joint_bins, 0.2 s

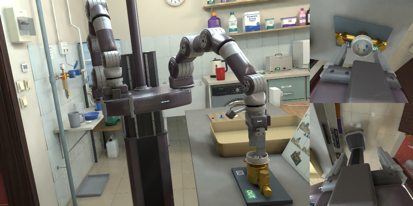R joints -7 -8 31 123 0 33 7, 312 -160 1132, 0 0 -100, 0 -100 0, 94. L joints 11 54 16 63 0 46 63, 567 283 1005, 1 0 -100, 96 -28 1, 84. Torso joints 852. Base. Camera 1438 -229 1394, -96 19 -20, 21 97 -11

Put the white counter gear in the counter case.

128 128 128 128 128 128 128 255 141 98 143 161 128 112 129 119 128 128 128 128
